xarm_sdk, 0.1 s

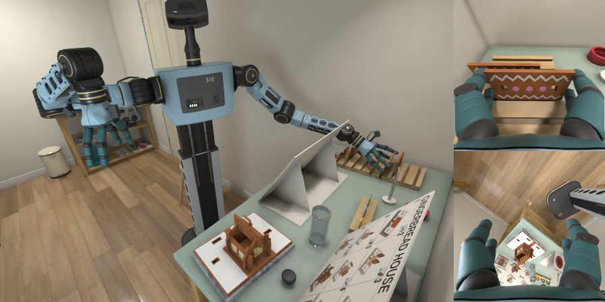R 383 -359 363, 0 0 -100, -86 50 0, 112, tips 19 -66 131, 19 66 131, -19 66 131, -19 -66 131. L 519 696 64, 85 32 -42, 35 -94 -1, 112, tips 19 71 128, 19 -71 128, -19 -68 129, -19 69 129. Base. Camera 1006 -277 606, -82 34 -45, 42 91 -8
right.set_servo_cartesian([383.2, -359.1, 362.9, 180.0, -0.1, -120.2])
right.set_gripper_position(850)
right.move_thumb(18.6, -65.9, 131.1)
right.move_index(18.6, 65.8, 131.2)
right.move_middle(-18.6, 65.7, 131.2)
right.move_ring(-18.6, -65.7, 131.2)
left.set_servo_cartesian([519.1, 696.0, 63.7, -178.9, -64.9, 19.6])
left.set_gripper_position(850)
left.move_thumb(18.6, 70.8, 127.9)
left.move_index(18.6, -71.0, 128.1)
left.move_middle(-18.6, -68.3, 129.2)
left.move_ring(-18.6, 68.7, 129.0)
base.move(0.0, 0.0, 0.0)

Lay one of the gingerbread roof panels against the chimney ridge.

right.set_servo_cartesian([382.6, -359.2, 363.0, 180.0, -0.2, -120.2])
right.move_thumb(18.6, -65.8, 131.2)
right.move_index(18.6, 65.7, 131.2)
left.set_servo_cartesian([518.7, 695.0, 76.8, -179.1, -65.0, 19.7])
left.set_gripper_position(842)
left.move_thumb(18.7, 66.3, 129.3)
left.move_index(18.6, -63.3, 130.8)
left.move_middle(-18.6, -61.6, 131.5)
left.move_ring(-18.6, 61.2, 131.7)
base.move(0.1, 0.1, 0.0)
